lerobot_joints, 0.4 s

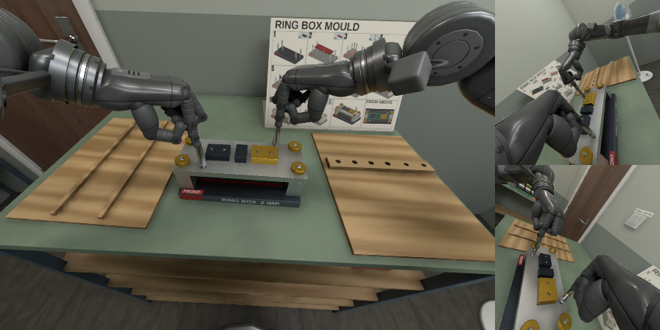R joints 124 56 -81 111 105 -51 10, 521 -100 145, 14 32 -94, 60 73 33, 0, tips 21 44 80, 17 48 125, 6 44 74, -10 40 66, -23 39 59. L joints 119 53 -75 113 116 -53 -3, 469 60 145, 4 -35 -94, -36 87 -34, 0, tips 21 -44 80, 17 -47 124, 6 -43 75, -10 -41 67, -23 -38 60. Torso joints 113. Base. Head -4 30. Camera 225 -7 338, 69 -7 -72, -8 -100 2
{"right_j1.pos": 123.7, "right_j2.pos": 55.8, "right_j3.pos": -81.1, "right_j4.pos": 111.4, "right_j5.pos": 104.8, "right_j6.pos": -51.0, "right_j7.pos": 10.3, "right_grip.pos": 0, "right_thumb_x.pos": 20.9, "right_thumb_y.pos": 44.5, "right_thumb_z.pos": 80.1, "right_index_x.pos": 17.2, "right_index_y.pos": 47.9, "right_index_z.pos": 124.5, "right_middle_x.pos": 6.3, "right_middle_y.pos": 43.6, "right_middle_z.pos": 74.3, "right_ring_x.pos": -9.9, "right_ring_y.pos": 40.4, "right_ring_z.pos": 65.9, "right_little_x.pos": -22.5, "right_little_y.pos": 39.0, "right_little_z.pos": 59.4, "left_j1.pos": 119.1, "left_j2.pos": 52.5, "left_j3.pos": -74.9, "left_j4.pos": 113.1, "left_j5.pos": 116.0, "left_j6.pos": -53.2, "left_j7.pos": -2.9, "left_grip.pos": 0, "left_thumb_x.pos": 21.1, "left_thumb_y.pos": -44.0, "left_thumb_z.pos": 80.2, "left_index_x.pos": 17.5, "left_index_y.pos": -46.6, "left_index_z.pos": 124.0, "left_middle_x.pos": 6.2, "left_middle_y.pos": -43.5, "left_middle_z.pos": 74.7, "left_ring_x.pos": -10.4, "left_ring_y.pos": -40.6, "left_ring_z.pos": 66.5, "left_little_x.pos": -22.6, "left_little_y.pos": -38.5, "left_little_z.pos": 60.1, "t1.pos": 112.9, "forward.pos": 0.0, "left.pos": 0.0, "turn_left.pos": 0.0, "pan.pos": -4.5, "tilt.pos": 30.1}

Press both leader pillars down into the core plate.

{"right_j1.pos": 123.4, "right_j2.pos": 55.8, "right_j3.pos": -81.4, "right_j4.pos": 111.7, "right_j5.pos": 104.3, "right_j6.pos": -50.8, "right_j7.pos": 10.5, "right_grip.pos": 0, "right_thumb_x.pos": 21.4, "right_thumb_y.pos": 44.4, "right_thumb_z.pos": 80.2, "right_index_x.pos": 17.0, "right_index_y.pos": 47.6, "right_index_z.pos": 124.8, "right_middle_x.pos": 6.3, "right_middle_y.pos": 43.6, "right_middle_z.pos": 74.2, "right_ring_x.pos": -9.9, "right_ring_y.pos": 40.4, "right_ring_z.pos": 65.8, "right_little_x.pos": -22.4, "right_little_y.pos": 38.4, "right_little_z.pos": 59.8, "left_j1.pos": 118.6, "left_j2.pos": 52.7, "left_j3.pos": -75.2, "left_j4.pos": 113.5, "left_j5.pos": 115.5, "left_j6.pos": -53.0, "left_j7.pos": -3.0, "left_grip.pos": 0, "left_thumb_x.pos": 21.1, "left_thumb_y.pos": -44.4, "left_thumb_z.pos": 80.2, "left_index_x.pos": 17.6, "left_index_y.pos": -47.3, "left_index_z.pos": 123.9, "left_middle_x.pos": 6.1, "left_middle_y.pos": -43.3, "left_middle_z.pos": 75.0, "left_ring_x.pos": -10.1, "left_ring_y.pos": -40.2, "left_ring_z.pos": 66.8, "left_little_x.pos": -22.6, "left_little_y.pos": -38.5, "left_little_z.pos": 60.0, "t1.pos": 112.3, "forward.pos": 0.0, "left.pos": 0.1, "turn_left.pos": 0.0, "pan.pos": -4.4, "tilt.pos": 30.1}
